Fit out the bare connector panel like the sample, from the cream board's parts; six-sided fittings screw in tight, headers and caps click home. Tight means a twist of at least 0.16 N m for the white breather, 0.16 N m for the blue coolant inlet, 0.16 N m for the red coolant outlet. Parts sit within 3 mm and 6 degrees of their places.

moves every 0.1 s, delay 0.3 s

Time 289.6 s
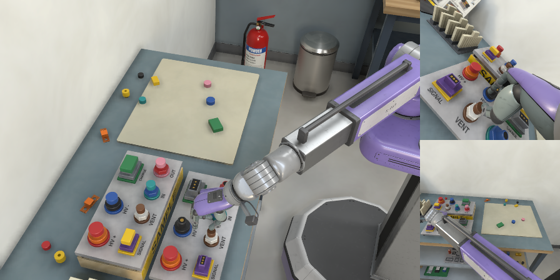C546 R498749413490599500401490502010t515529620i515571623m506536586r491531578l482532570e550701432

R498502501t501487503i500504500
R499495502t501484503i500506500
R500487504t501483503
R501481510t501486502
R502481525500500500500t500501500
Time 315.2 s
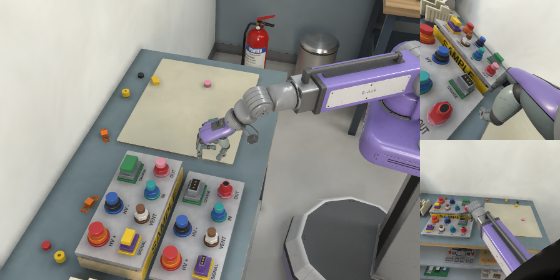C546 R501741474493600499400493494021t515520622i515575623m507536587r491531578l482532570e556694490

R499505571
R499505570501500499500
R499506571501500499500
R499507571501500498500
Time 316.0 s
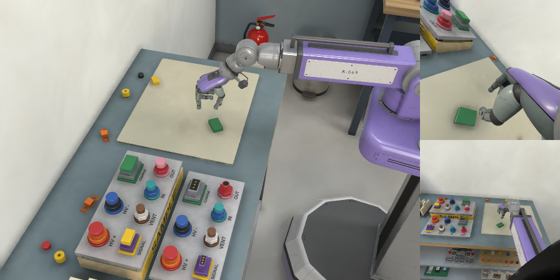C546 R499746530497600499400497493021t515520622i515575623m507536587r491532578l482532570e553697532

R499512565
R500513556501500499500
R500513546
R500512534501500499500
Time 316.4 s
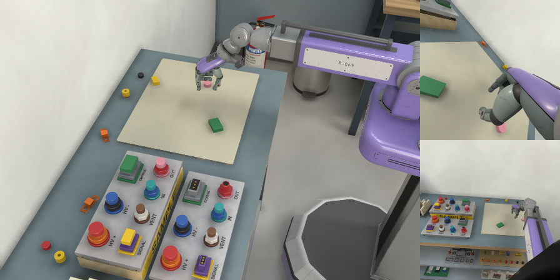C546 R498750559498600499400498493021t515520622i515575623m507536587r491531578l482532570e550700556

R500510522
R501508511
R501505503
hold
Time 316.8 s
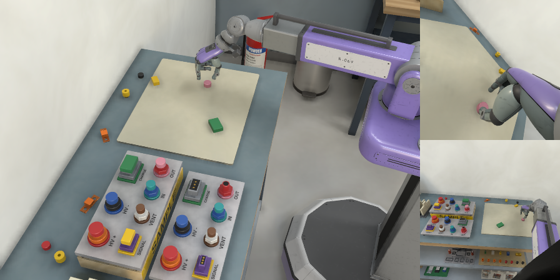C546 R498756579500600499400500492021t515520622i515575623m507536587r491531578l482532570e547704573

hold
hold
hold
hold
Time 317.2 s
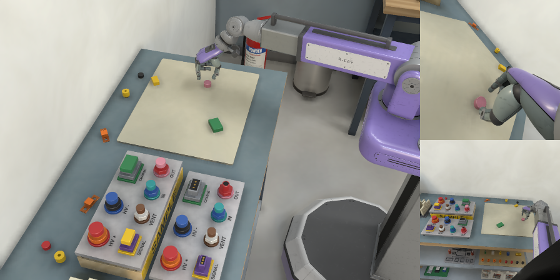C546 R498758581500600500400500492021t515520622i515575623m507536587r491531578l482532570e547706575

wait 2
R502500499
R504501499
R504504500
R503507501t500501500i500498500
R502509500t500505500i500494500
R502510500
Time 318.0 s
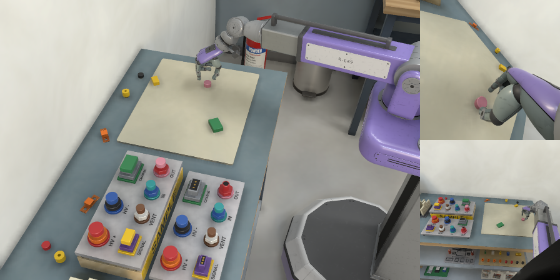C546 R498759581500600500400500492021t515520622i515575623m507536587r491531578l482532570e548707575

R501508500t500505500i500494500
R501505501t500505500i500496500
R501502500t500505500
Rt501504499i501494500m500500499
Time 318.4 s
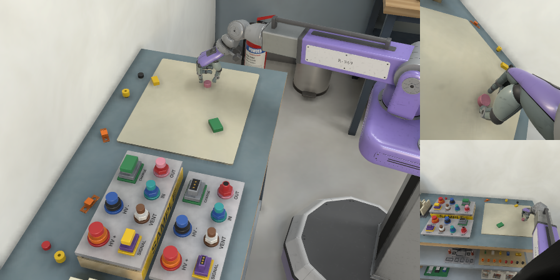C546 R499763581500600500400500492014t515524622i515570623m507536587r491531578l482532570e548710575

Rt501508497i502489498m500499496r500499496l501500497
Rt501513496i502484497m500498496l502499496
R501498500t501513496i502486497m500498496r500499496
R501493500t501514496m500498496r500499496l502499496
